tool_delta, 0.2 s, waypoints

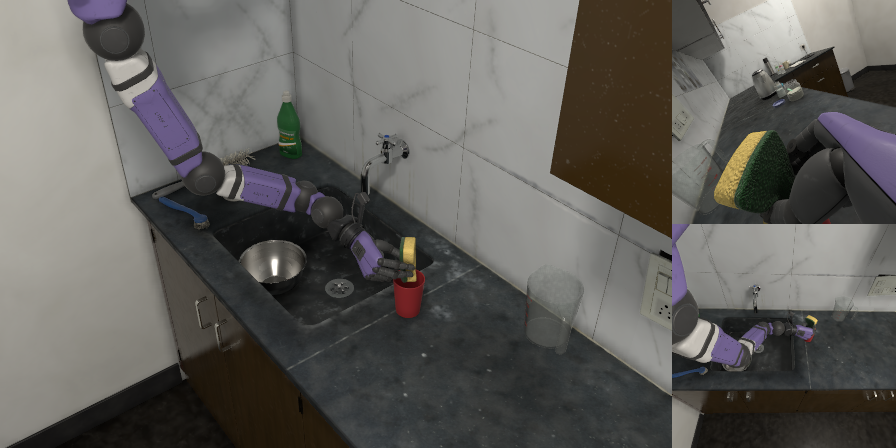R 133 1055 1266, 91 42 -7, -7 -1 -100, 22, tips 14 16 124, 25 53 121, 6 53 126, -8 29 64, -17 31 58. Base. Camera 2039, -2 59 81, 100 3 0

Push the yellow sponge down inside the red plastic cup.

R491500504500499501485t502521496i497492498m500489495r499500500l501500502
